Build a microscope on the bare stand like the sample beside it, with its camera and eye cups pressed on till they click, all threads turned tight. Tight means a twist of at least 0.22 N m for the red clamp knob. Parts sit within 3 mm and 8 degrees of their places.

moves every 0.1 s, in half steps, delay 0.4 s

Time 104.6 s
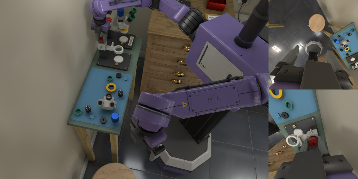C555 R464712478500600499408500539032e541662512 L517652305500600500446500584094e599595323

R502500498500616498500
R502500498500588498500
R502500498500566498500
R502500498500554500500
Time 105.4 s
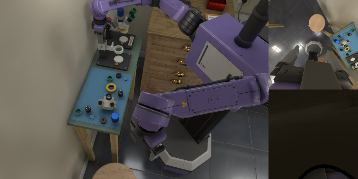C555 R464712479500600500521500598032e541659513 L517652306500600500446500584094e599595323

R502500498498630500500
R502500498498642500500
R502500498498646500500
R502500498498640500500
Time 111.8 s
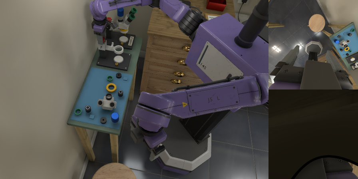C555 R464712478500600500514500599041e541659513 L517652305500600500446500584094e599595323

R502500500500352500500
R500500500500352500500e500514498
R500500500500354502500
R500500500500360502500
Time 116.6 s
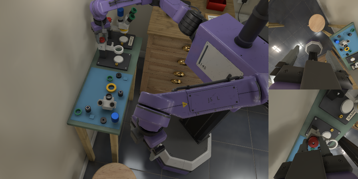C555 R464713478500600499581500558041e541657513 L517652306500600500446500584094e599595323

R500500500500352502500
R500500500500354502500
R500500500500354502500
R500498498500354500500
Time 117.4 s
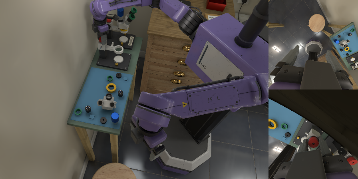C555 R464712478500600499438501578041e541660513 L517652305500600500446500584094e599595323

R500500500500398502500
R500500498500450500483
R500498498500522500500
R500500498500582500500
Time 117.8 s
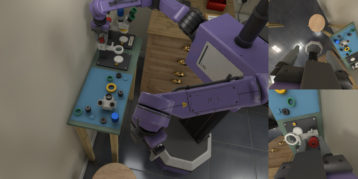C555 R464713478500600499400500508041e541662512 L517652305500600500446500584094e599595323

R500500498500620498500
R502500498500638498500
R502500500500644498500
R502500498500646498500
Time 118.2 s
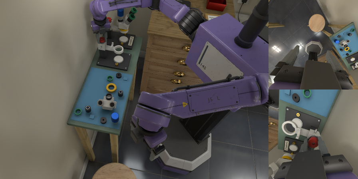C555 R464712478500600499405500470032e541663512 L517652306500600500446500584094e599595323

R502500498500648498500e498496500
R500500500500482500500
hold
hold
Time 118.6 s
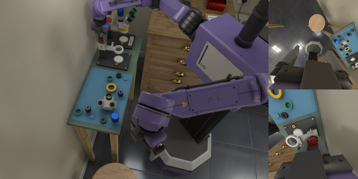C555 R464712478500600499408500538032e541661513 L517652306500600500446500584094e599595323

hold
hold
R502498500500534500500
R502500500500570500500
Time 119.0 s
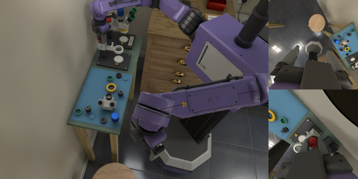C555 R464713478500600500424500565032e541661513 L517652306500600500446500584094e599595323

R500498500500570500500
hold
hold
hold
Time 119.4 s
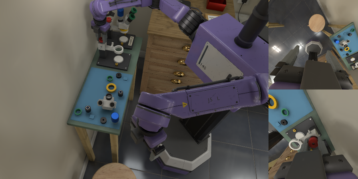C555 R464713478500600500415500553032e541661513 L517652305500600500446500584094e599595323

hold
hold
R502498500500538500500
R502498500500570500500
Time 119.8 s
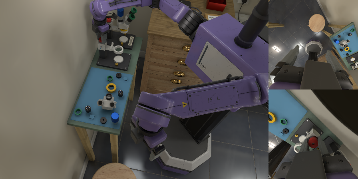C555 R464713478500600500434500575033e541660513 L517652306500600500446500584094e599595323

R502498500500568500500
R502498500500544500500
hold
hold
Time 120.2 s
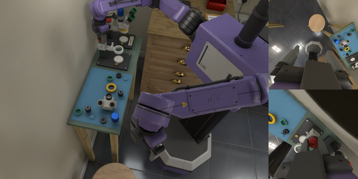C555 R464713478500600500437500578032e541660513 L517652305500600500446500584094e599595323

hold
hold
R502498500500514500500
R502498500500522500500
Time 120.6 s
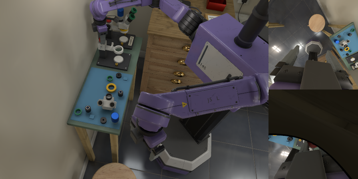C555 R464713478500600500462500593032e541660513 L517652305500600500446500584094e599595323

R502498500500522500500
hold
hold
hold
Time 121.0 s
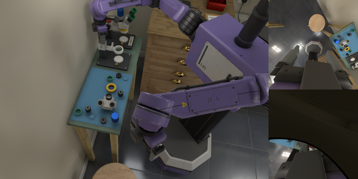C555 R464713478500600500465500594032e541660513 L517652305500600500446500584094e599595323

hold
R502498498500504500510
hold
hold
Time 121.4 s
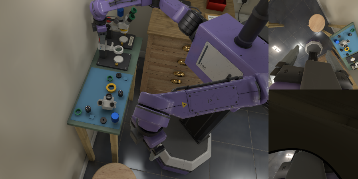C555 R464713478500600500472500596032e541660513 L516652305500600500446500584094e599595323

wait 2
R500500500
R500498500
R500480500
R500458500
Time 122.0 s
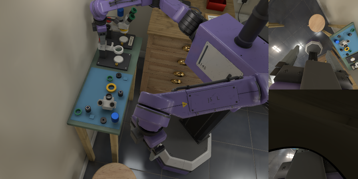C555 R464712478500600500473500596042e541660513 L517652306500600500446500584094e599595323

R503436496500498500500
R508428489503496496500
R524450472509490487500
R537482454514482478500
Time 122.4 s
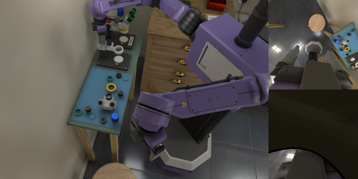C555 R464711478500600500473500596042e541659513 L517652306500600500446500584094e599595323

R550510440520478471500
R556524433523474468505
R558532432523474466500
R555536435523474466500
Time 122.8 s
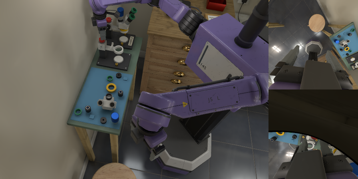C555 R466701476503600502470499596042e540658512 L517652306500600500446500584094e599595323

R554542439523474466500
R550546442521474465500
R547552448521474465500
R542560451521474465500
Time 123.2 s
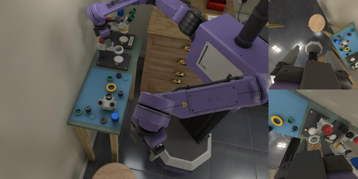C555 R475705466519597516457494590047e533652508 L517652305500600500446500584094e599595323

R539566457523474466500
R537570458523474466500
R536572460523474468500
R534574462521474467500e446520400
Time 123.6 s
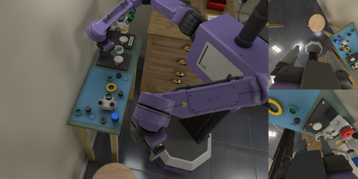C555 R483713457533589531443493582047e523646500 L517652306500600500446500584094e599595323

R531574465520476469500e453536403
R526572470517478473500e464542410
R518564481
R511554488504492491500
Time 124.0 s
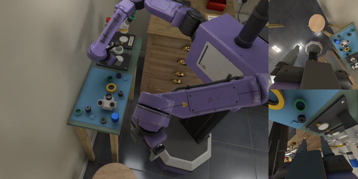C555 R489724450543576548430495572047e512644485 L517652305500600500446500584094e599595323

R505534495
R500518498
R500506500
hold
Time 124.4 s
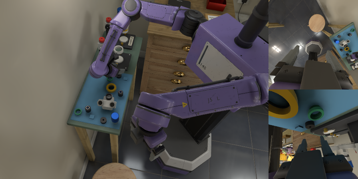C555 R492735445547565560422499563047e505650470 L517652305500600500446500584094e599595323

hold
hold
hold
R496508497500504500500
R493518495500506500500
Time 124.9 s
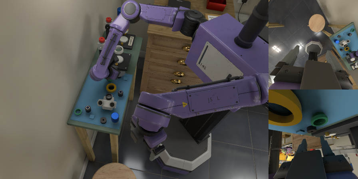C555 R493738445548565560422500562047e505653467 L517652305500600500446500584094e599595323

R493530493500506500500
R495540495
R497538495500502500500
R498532500
hold
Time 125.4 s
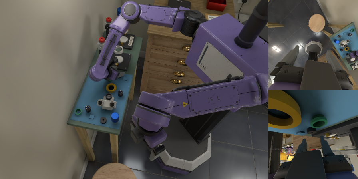C555 R492740445549565559423500564047e505653467 L517652306500600500446500584094e599595323

R500510500
hold
hold
hold
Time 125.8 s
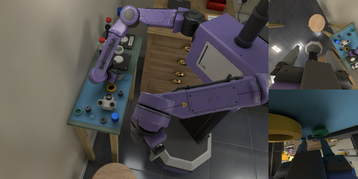C555 R492746444550564558424500565047e504657463 L517652305500600500446500584094e599595323

R500500500500500500460
R500500500500500500460
R500500500500500500460
R500500500500500500490
R500500500500500500490
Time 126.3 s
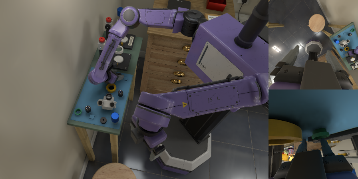C555 R491747444550564558424500565047e504657463 L517652305500600500446500584094e599595323

R500500500500500500490
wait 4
R500478500
R500458502500498498500e502482519
R495448505501488496500e502476519
R490454508500476490500
R486466511501466486500
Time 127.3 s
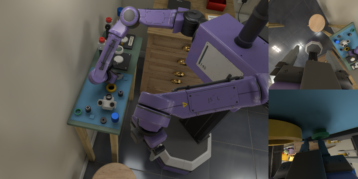C555 R491747444550564558424500565033e504657463 L517652305500600500446500584094e599595323

R483478513501458484500
R481484515501456482500
R479484514502454480500
R479486516504454478500
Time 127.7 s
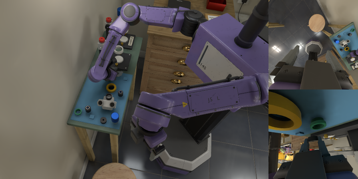C555 R490739445547563562419502559033e504654465 L517652306500600500446500584094e599595323

R479486514504454478500
R479486514505456476500e499506494
R479486514506456477500
R479486514507458475500e498500489
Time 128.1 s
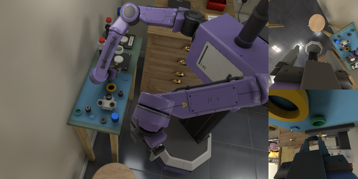C555 R487736447537559572408511538033e504653464 L517652305500600500446500584094e599595323

R479486514509458475500e497486483
R477484514509458475500e496480479
R477484512509458473500e496480479
R477484514511458474500e496482481
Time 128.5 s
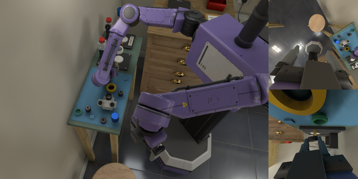C555 R484734450525552581404522515033e504654462 L517652305500600500446500584094e599595323

R477486512513460474500e497486483
R479486514514460472500e499488484
R479486512514462472500e498490487
R479486512516462470500e500488490
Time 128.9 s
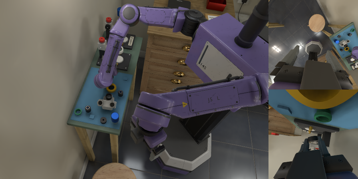C555 R480732452512546588407536494033e503652459 L517652305500600500446500584094e599595323

R478484510517462473500e500492492
R478484510518464471500e500492492
R478484510520464471500e500486490
R478484510520464471500e500490492
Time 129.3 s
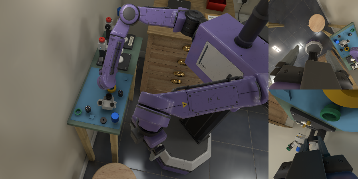C555 R477730454498538592417551478033e503649457 L517652305500600500446500584094e599595323

R478486510522466472500e500488490
R478486510522466472500e500488490
R478486510524466470500e500488490
R480486510526468470500e500486488
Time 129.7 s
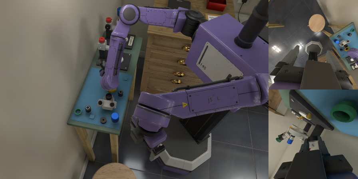C555 R473727456485530594432566468033e503648455 L517652305500600500446500584094e599595323

R480484510526468470500e500490490
R478484508528470473500e500494498
R478484508528470473500e500494498
R478484508530470473500e501490496
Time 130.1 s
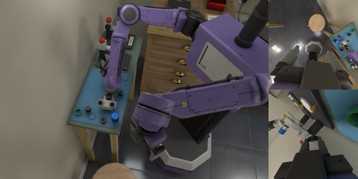C555 R470725457471522593450580466033e503646454 L517652305500600500446500584094e599595323

R478486508530472473500e500494498
R478486508532472473500e500494498
R480486508532474473500e501490496
R482486507531474475500e501490496
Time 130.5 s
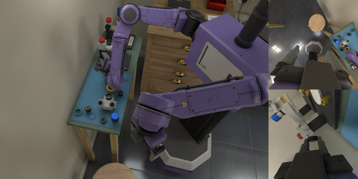C555 R466723459458513590469591472033e503645453 L517652305500600500446500584094e599595323

R484488507529476477500
R486490508526480481500
R490492508521484484500
R495494515
